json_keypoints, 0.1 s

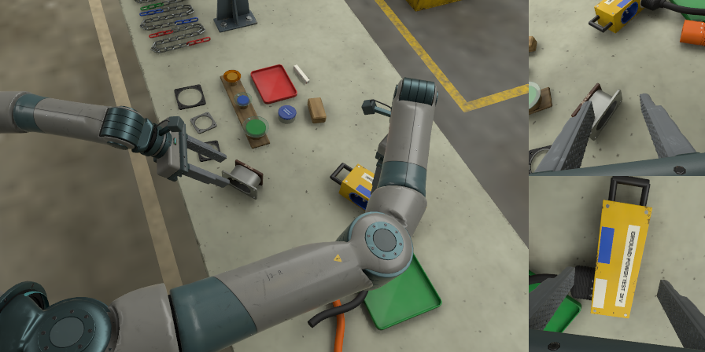R 644 -662 140, -4 -7 -100, 89 -45 0, 108. L 557 -270 155, 25 -66 -71, -93 -35 0, 60. Camera 19 -479 1032, 53 10 -84, 22 -97 2
{"right": {"points": [648.7, -652.8, 259.9, 586.6, -633.2, 140.6, 701.1, -690.3, 140.2]}, "left": {"points": [527.6, -191.4, 240.7, 520.1, -284.5, 155.4, 594.9, -256.1, 155.4]}}

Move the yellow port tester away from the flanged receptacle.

{"done": true}
